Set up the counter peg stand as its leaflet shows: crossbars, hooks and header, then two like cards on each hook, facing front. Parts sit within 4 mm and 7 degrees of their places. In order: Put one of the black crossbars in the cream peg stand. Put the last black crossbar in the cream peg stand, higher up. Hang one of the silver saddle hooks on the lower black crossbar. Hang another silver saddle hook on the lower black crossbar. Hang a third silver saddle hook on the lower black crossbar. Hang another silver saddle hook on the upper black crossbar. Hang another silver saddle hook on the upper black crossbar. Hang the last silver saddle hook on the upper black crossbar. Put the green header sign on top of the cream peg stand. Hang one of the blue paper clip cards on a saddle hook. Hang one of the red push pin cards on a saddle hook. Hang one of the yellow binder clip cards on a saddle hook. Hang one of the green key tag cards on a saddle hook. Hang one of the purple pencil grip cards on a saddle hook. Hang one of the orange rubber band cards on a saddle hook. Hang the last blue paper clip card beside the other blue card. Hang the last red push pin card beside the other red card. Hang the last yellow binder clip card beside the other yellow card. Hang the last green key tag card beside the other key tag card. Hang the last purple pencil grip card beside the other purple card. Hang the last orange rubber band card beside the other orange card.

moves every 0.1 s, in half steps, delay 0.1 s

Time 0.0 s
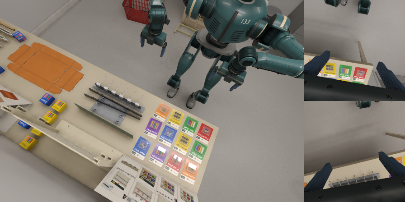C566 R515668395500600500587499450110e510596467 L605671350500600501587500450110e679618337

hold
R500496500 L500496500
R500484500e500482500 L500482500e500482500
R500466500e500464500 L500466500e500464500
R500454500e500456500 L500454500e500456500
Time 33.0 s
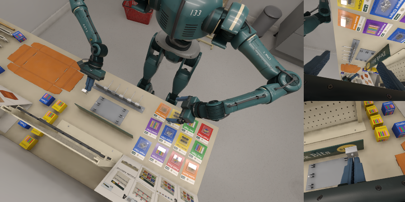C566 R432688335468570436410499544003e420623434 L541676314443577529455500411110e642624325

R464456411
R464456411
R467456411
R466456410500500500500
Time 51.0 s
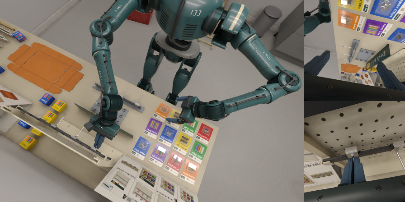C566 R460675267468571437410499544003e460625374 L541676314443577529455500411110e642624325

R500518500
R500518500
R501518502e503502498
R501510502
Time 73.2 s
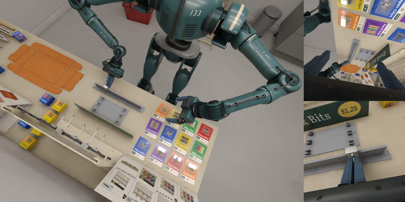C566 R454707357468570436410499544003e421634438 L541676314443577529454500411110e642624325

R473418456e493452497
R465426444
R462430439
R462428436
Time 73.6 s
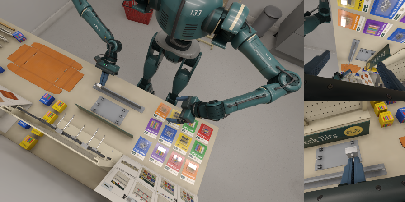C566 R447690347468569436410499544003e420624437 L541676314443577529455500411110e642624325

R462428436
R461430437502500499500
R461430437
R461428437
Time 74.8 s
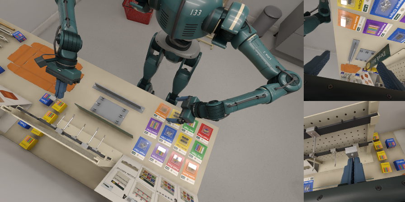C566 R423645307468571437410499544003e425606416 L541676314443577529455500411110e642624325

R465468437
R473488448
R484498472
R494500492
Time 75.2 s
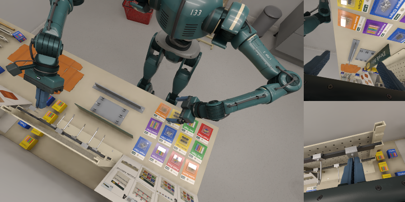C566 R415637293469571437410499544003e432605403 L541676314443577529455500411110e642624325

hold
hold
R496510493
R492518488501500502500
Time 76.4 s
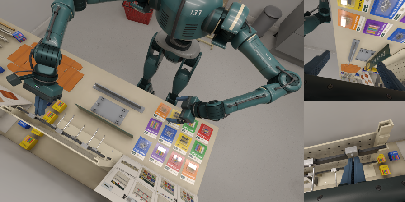C566 R413644290468571437410498544003e432607401 L541676314443577529455500411110e642624325

R500510500
R500504500
hold
hold
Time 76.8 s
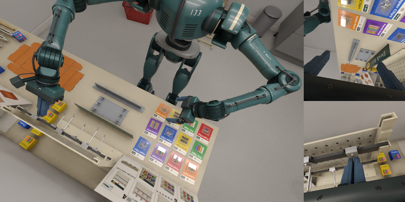C566 R413646290468571437410498544003e432608401 L541676314443577529455500411110e642624325

R500500500500500500513 L489510505498498501490
R502498503 L478520510497494502472
R510494522 L465530516497490502500
R523486545500500500507 L458536516494488502466
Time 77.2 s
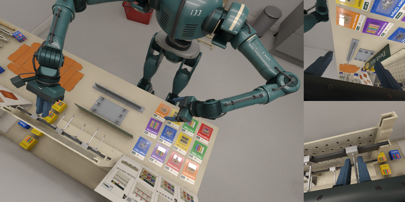C566 R414646291468571437410498544016e432608401 L538679316441577526457498410093e641625324

R539476563493494500500 L456540520492488503500
R554470570487486502512 L456538520492488503466
R558468558481480501500 L454538521495488503500
R557472542476476499514e477506573 L455538518495486503474
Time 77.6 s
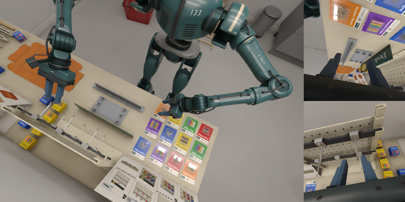C566 R425640306473564428407501536035e424607419 L526689321438577516467493406053e633629320

R555474533473474499500 L464532514495488503500e467506486
R555474533473472499514 L473522511497492502500e474508491
R554472531474472501500 L487512506e488508496
R556472530474472501515 L497504502
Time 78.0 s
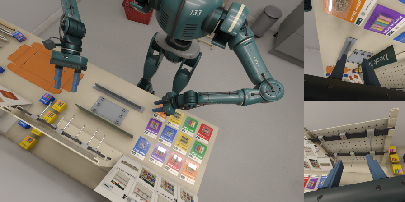C566 R435635312487550414402506518058e421609430 L520694323436576510473490404036e628630318

R556474530474472501500
R553474532474474501514
R553472532473474499500
R555472533473474499514
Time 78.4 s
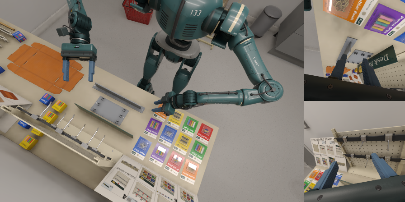C566 R449628320508529405400507494080e420614444 L520694323436576510473490404036e628631318

R557474534474472501500
R555472535474472501514
R553472537474474501500
R552476535474474501509
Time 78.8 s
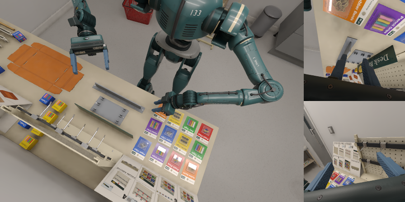C566 R460622327525512404403504475103e420616450 L520694323436576510473490404036e628631318

R545480528478478500500
R533484521486484500500
R518490512493492500500
hold
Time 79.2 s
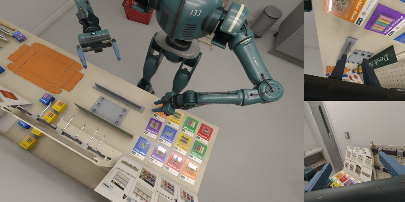C566 R468618333539499408408499461110e421621455 L520694323436576510473490404036e628631318

hold
hold
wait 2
B504496496
B512490489
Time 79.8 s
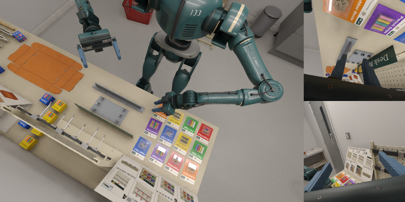C566 R468618333538499408408499462110e420621455 L520694323436576510473490404036e627631318

B521482482
R493504497499498498500 L494502499499500498500 B528475476
B534470472
R498502501500500500500 B537468469
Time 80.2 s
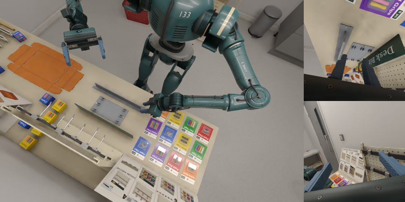C566 R447618334533498406405499467110e408621459 L498694320437576514466490406036e604631307

B538467467
B536468468
R500498500 B533470471
B528475475
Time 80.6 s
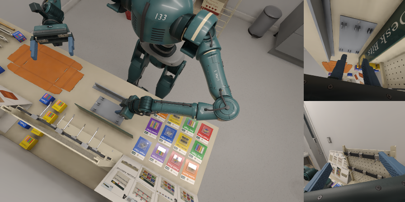C566 R418618337523498403403499477110e392621465 L468694319439576520457490410036e573631296

B522481481
B514488488
hold
hold
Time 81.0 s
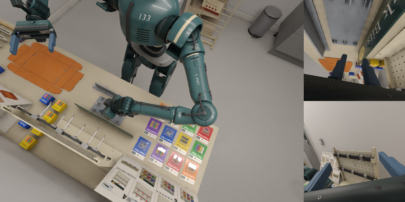C566 R406618339519498402402499481110e386621468 L455694319440576523454490412036e559631292

hold
hold
hold
hold
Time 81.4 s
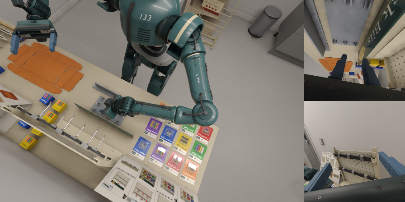C566 R407618339519498402402499481110e386621468 L456694319439576523454490412036e560631292

hold
L496504486
L488508472500500500497
L485516460
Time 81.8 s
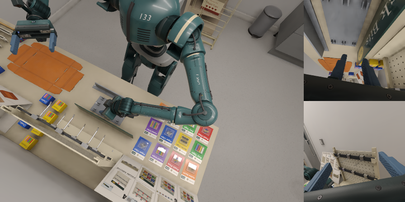C566 R407618339519498402402499481110e386621468 L455695317439576523454490412036e559631292

L484522455500500500495
L487532466
L492538481499500498496
L497542492
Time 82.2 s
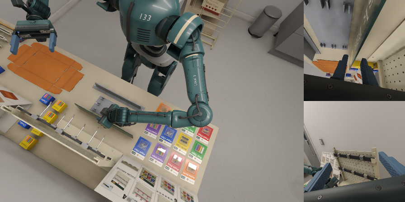C566 R407618339519499402402499481110e386621468 L451701309440577523454490412026e555634292

L498538494
L501524497
hold
hold
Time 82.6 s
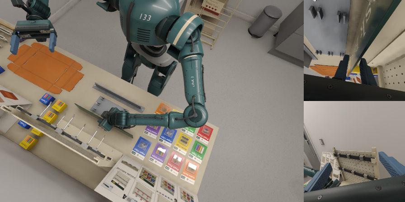C566 R407618339519499402402499481110e386621468 L451707308440577523454490412026e554637292

L500500500500500500474
hold
hold
hold
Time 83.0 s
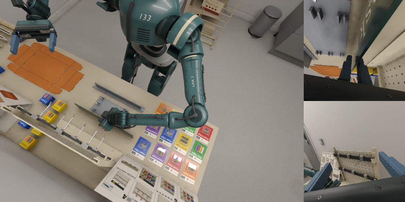C566 R407618339519498402402499481110e386621468 L451707308440577523454490412009e554637292

hold
hold
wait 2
L503474508
L506446516e516468494
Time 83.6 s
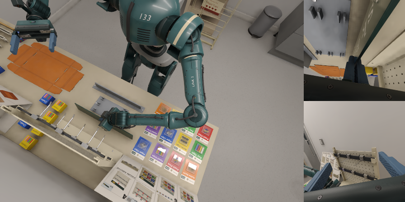C566 R407618339519498402402499481110e386621468 L451707308440577523454490412003e554637292

L502418513503500501500e514456493
L497400509506500498500
L490390507505500497500
L488388503505500497500
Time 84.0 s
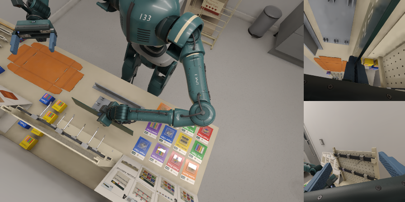C566 R407618339519498402402499481110e386621468 L452690311440577524454492412003e557629291

L487390502508498497500
L487390502508498497500e491456497
L487390499506500498500e492452498
L486388497504500499500e486452500
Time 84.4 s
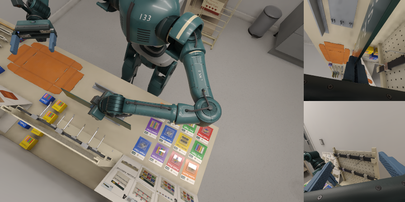C566 R407618339519498402402499481110e386621468 L449666311442577527455497411003e556620290

L487390494504500499500
L487390487503500498500
L487392480
L484394477e474456505
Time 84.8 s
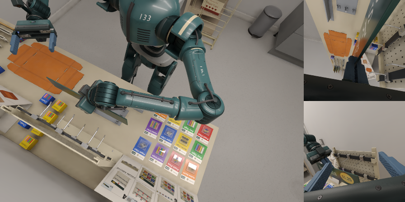C566 R407618339519498402402499481110e386621468 L446639309443577529454500411003e551608291

L482396469501500502500e468456507
L479404458e462458508
L471426438
L460448418500498500500
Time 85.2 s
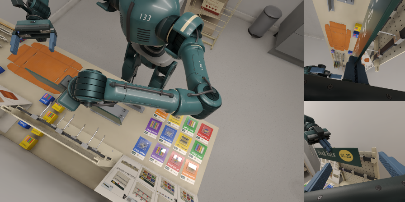C566 R407618339519498402402499481110e386621468 L442617301443577530454501411003e542599292

L454474406
L454492406
L461502420
L472504440
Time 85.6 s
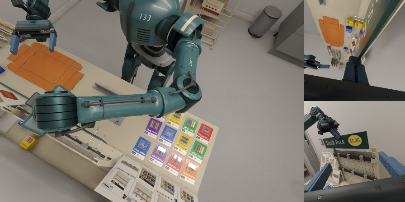C566 R407618339519499402402499481110e386621468 L433611284443577531454502411003e528598295

L484502465
hold
hold
hold
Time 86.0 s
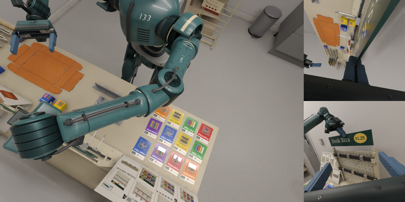C566 R407618339519498402402499481110e386621468 L429612276443577530455501411003e518597299

hold
hold
L497510492
L494520484499502498500
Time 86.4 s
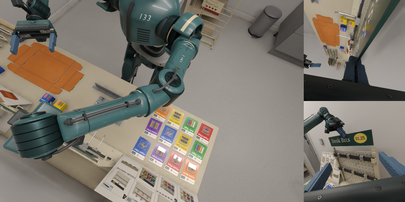C566 R407618339519498402402499481110e386621468 L429612275443577529455501411003e518598299

L494520487
L497518495
L500518500
L500520500e516506494
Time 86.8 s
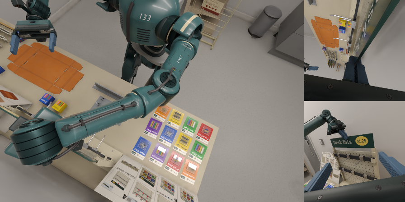C566 R407618339519498402402499481110e386621468 L428616274444577529454501411003e516599299

L500522500
L500520500
hold
L500502500
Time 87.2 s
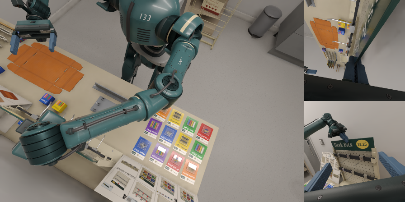C566 R407618339519498402402499481110e386621468 L428621274444577530454501411003e519601297

L500502500
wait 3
L500502500500500500519
hold
hold
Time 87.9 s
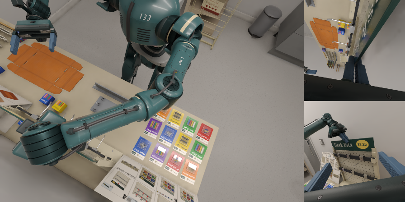C566 R407618339519498402402499481110e386621468 L428621274444577529454500411014e519601297

hold
hold
hold
L503486498
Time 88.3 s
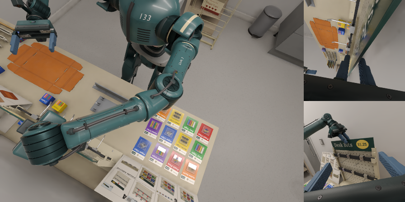C566 R407618339519498402402499481110e386621468 L428621274444577530454500411022e519601297

L511464495
L526456502500496500500
L546466515500490500500
L560478522500484500500
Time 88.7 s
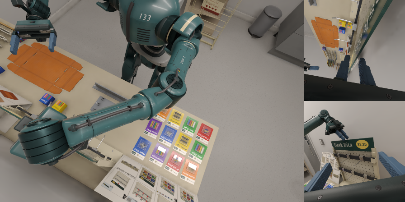C566 R407618339519498402402499481110e386621468 L432614274443577528456500410022e521598297

L573488531501480502500e618498479
L581498542501478502500
L587504548502476499500
L589506547502474499500
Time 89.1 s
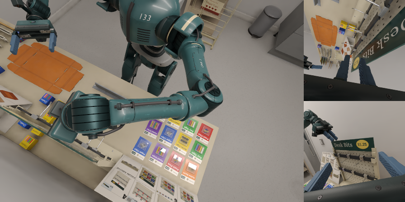C566 R407618339519498402402499481110e386621468 L449612281439577519471500404022e545598293

L589514544502472499500
L590522541502472496504
L583538531506472491500
L572554517510470486507e565514522
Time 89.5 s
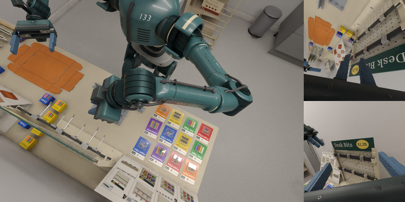C566 R407618339519498402402499481110e386621468 L471618291438579505495502400026e574603296

L557570503512470482500e544514516
L544578494511472481504e526514509
L536584488512474478500
L533584485513474479505
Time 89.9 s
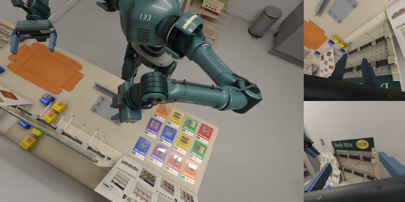C566 R407618339519498402402499481110e386621468 L480632291448585499515509402034e580605299

L532586483513474479500
L531586484513474479504
L531584484513474479500
L531584484512474478504
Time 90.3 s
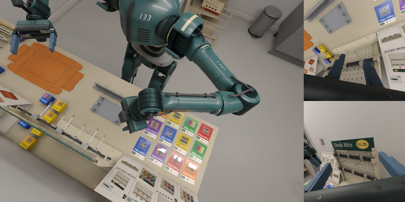C566 R407618339519499402402499481110e386621468 L487651287462593499536514408043e582609299

L532584486512472478500e492506496
L532584486513472479504
L531582484513474479500
L532584486513474479505
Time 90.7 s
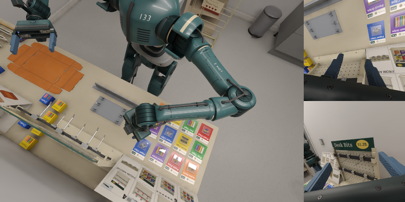C566 R407618339519498402402499481110e386621468 L494669284478597502557515419051e580612298

L532582486513474479500
L530582487513474479504
L530582487512474478500
L530582487512474478504e471516488
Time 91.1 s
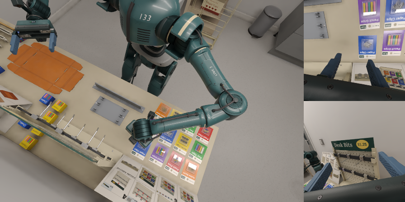C566 R407618339519499402402499481110e386621468 L501690281495599510576510436060e574618295

L530582487513474479500e469518489
L530580487511474481500e466524489
L527568489511478483500
L519552492508484487500
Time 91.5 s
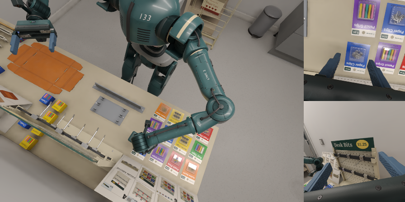C566 R407618339519498402402499481110e386621468 L507705278506598518587504450064e569621293

L512530497504490492500
L504510499501496497503
hold
hold
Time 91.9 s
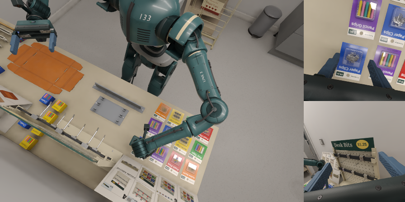C566 R407618339519498402402499481110e386621468 L509711277509597521590501456067e566624292

hold
hold
L495522496499502498500
L491542494498504497491
L495544496
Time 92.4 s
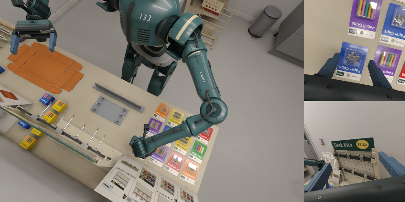C566 R407618339519498402402499481110e386621468 L508714277510597521589500455067e563626292

L499532498
L500516500
hold
hold
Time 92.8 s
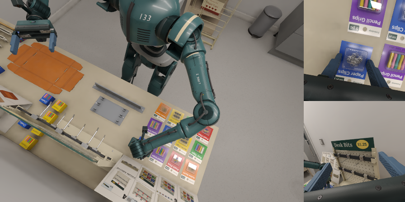C566 R407618339519499402402499481110e386621468 L508720277511597520589499454058e561628292

L500500500500500500478
hold
hold
hold
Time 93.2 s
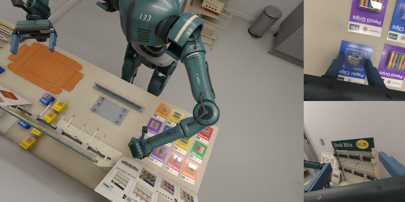C566 R407618339519498402402499481110e386621468 L508720277511597520589499454049e561628292

hold
hold
hold
hold
L496482501493500504500
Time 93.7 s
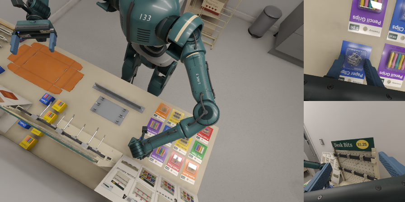C566 R407618339519498402402499481110e386621468 L508720277511597520589499454045e561628292

L490462499484500508500
L487450499474500512500
L483450499471500514500e536468507
L481454501469500516500
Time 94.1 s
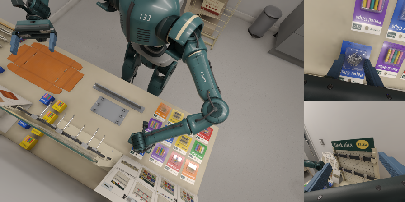C566 R407618339519498402402499481110e386621468 L505711277504600506589499454045e567625293

L481460501469500516500
L481464501468500517500
L481466501468500517500
L481466501469500516500
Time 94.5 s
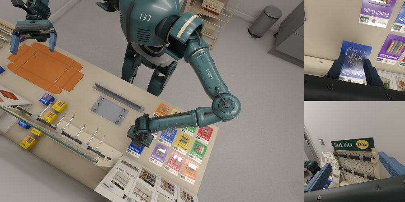C566 R407618339519498402402499481110e386621468 L501702277490597479589499455045e575620295

L480464499469500516500
L480462499467500515500
L481460501467500515500
L483460499468500517500
